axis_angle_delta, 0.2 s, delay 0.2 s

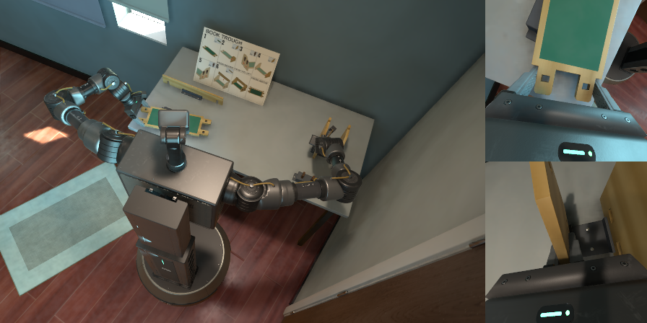R 619 -506 66, 61 -4 -79, -6 -100 1, 12. L 452 376 25, 8 -47 -88, -99 -17 0, 97. Base. Camera -431 -278 1569, 47 6 -88, 32 -94 10

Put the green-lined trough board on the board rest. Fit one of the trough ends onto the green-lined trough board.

right position: -1.3 0.3 2.4; rotation: 0.78 -0.19 0.59 0.8; gripper: 0.0
left position: 0.9 -4.5 2.5; rotation: -0.59 0.00 -0.81 1.6; gripper: 8.7
base: 0.0 0.0 0.0
